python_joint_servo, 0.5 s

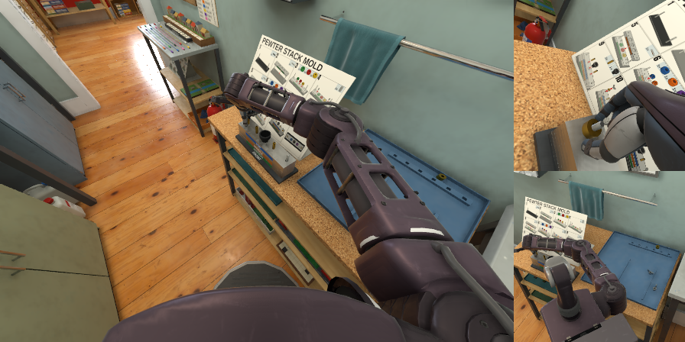R joints 82 6 -84 60 45 -78 74, 652 15 87, 0 0 -100, 96 -27 0, 15, tips 13 20 104, 12 59 105, 5 36 62, -9 34 55, -18 33 50. Torso joints 599. Base. Camera 124 -3 509, 57 -2 -82, -3 -100 0
arm.servo_j([1.430, 0.101, -1.470, 1.053, 0.788, -1.366, 1.286])
arm.gripper.move(0.015)
arm.move_thumb(0.013, 0.020, 0.104)
arm.move_index(0.012, 0.059, 0.105)
arm.move_middle(0.005, 0.036, 0.062)
arm.move_ring(-0.009, 0.034, 0.055)
arm.move_little(-0.018, 0.033, 0.050)
torso.move(0.599)
base.move(0.000, 0.000, 0.000)

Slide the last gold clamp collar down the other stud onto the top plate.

arm.servo_j([1.562, 0.252, -1.562, 1.324, 0.909, -1.432, 1.362])
arm.move_thumb(0.013, 0.019, 0.104)
arm.move_middle(0.006, 0.037, 0.062)
